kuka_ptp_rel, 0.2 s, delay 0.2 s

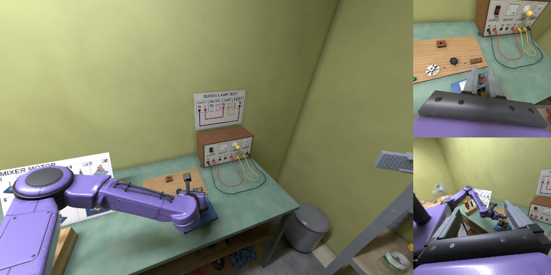R joints 141 101 83 127 146 69 -58, 322 -211 1365, 20 98 -7, 98 -20 1, 94. L joints 107 46 60 128 4 90 79, 540 155 993, 82 10 -57, 12 -99 0, 21. Torso joints 767. Base. Camera 138 19 1509, 85 19 -50, 22 -98 0

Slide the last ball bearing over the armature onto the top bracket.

L: PTP_REL {A1 -0.56, A2 -0.22, A3 -0.33, A4 -0.25, A5 -0.71, A6 -0.11, A7 0.52}
L: GRIP(0.0)
